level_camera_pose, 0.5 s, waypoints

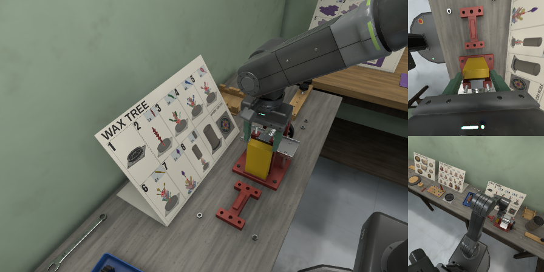R 126 469 462, 0 100 0, -84 0 54, 67. Camera 626, -3 69 72, 100 5 0
R532617366500600500416500554067

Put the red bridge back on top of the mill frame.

R523623351500600500416500554042
